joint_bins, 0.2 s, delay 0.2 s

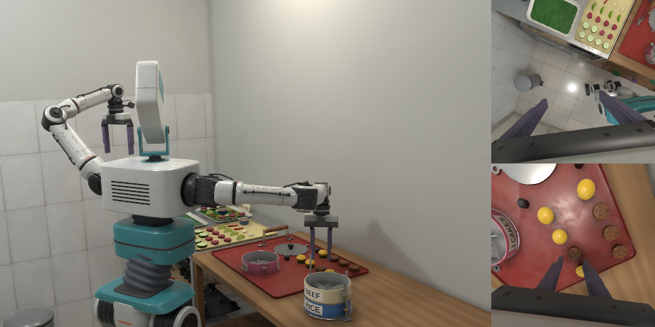R joints 78 66 -86 79 -94 91 -5, 448 -476 889, -15 -5 -99, 33 -95 0, 49. L joints 13 139 11 95 142 -105 12, 299 395 1285, 0 0 -100, 0 -100 0, 128. Torso joints 390. Base. Camera -1226 -1109 1568, 86 49 -17, 49 -87 -3

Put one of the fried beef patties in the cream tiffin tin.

121 125 126 124 127 120 127 97 128 128 128 128 128 128 128 255 128 128 128 128
